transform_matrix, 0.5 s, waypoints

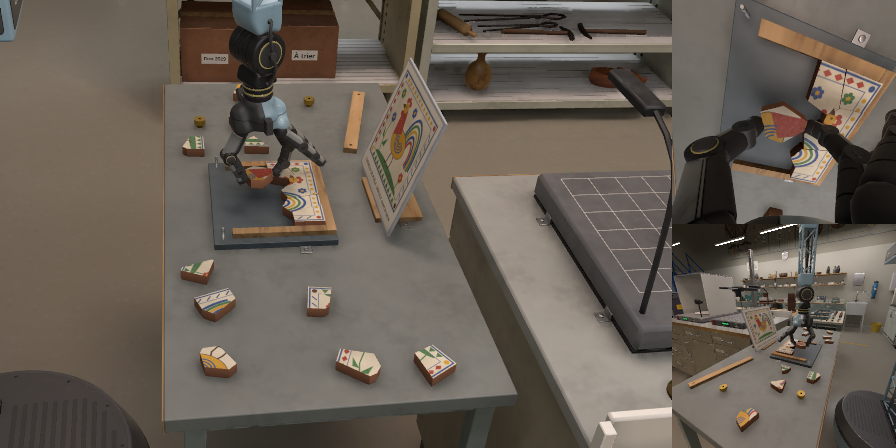R 568 203 74, 4 1 -100, 98 22 4, 53, tips 0 -38 176, 30 126 155, 0 38 178, -30 126 155. Base. Camera 350 -1277 1013, 21 79 -58, 98 -21 7
matrix: -0.219 0.975 0.035 0.568 0.976 0.219 0.007 0.203 -0.001 0.036 -0.999 0.074; gripper: 0.053; thumb: 0.000 -0.038 0.176; index: 0.030 0.126 0.155; middle: 0.000 0.038 0.178; ring: -0.030 0.126 0.155
base: 0.000 0.000 0.000

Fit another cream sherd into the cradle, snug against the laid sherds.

matrix: -0.202 0.979 0.034 0.567 0.979 0.202 0.003 0.203 -0.003 0.034 -0.999 0.063; gripper: 0.038; thumb: 0.000 -0.034 0.175; middle: 0.000 0.029 0.176
